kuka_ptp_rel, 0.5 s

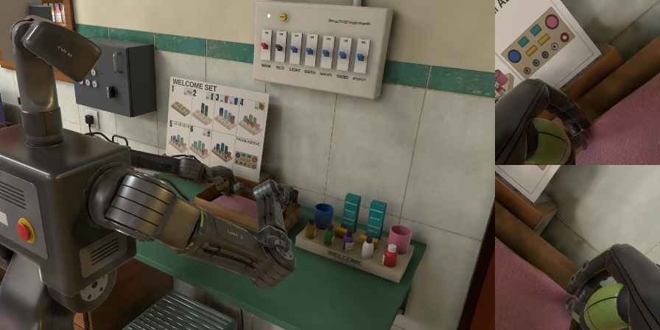R joints 48 28 -50 77 16 -43 41, 687 -172 900, 40 5 -91, 91 11 40, 0, tips 17 42 122, 23 57 125, 5 55 124, -10 43 56, -22 42 51. L joints 70 17 -90 70 13 -47 79, 688 34 899, 40 -5 -92, -91 11 -40, 0, tips 17 -43 123, 24 -58 126, 8 -58 126, -10 -43 56, -22 -42 51. Torso joints 447. Base. Camera -416 -701 1559, 79 48 -39, 53 -85 4

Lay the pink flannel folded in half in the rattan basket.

R: PTP_REL {A1 -1.81, A2 -0.80, A3 2.12, A4 -0.10, A5 -7.31, A6 4.49, A7 2.75}
L: PTP_REL {A1 -1.30, A2 -0.09, A3 1.16, A4 -0.15, A5 -9.11, A6 0.66, A7 4.27}
L: GRIP(0.0)
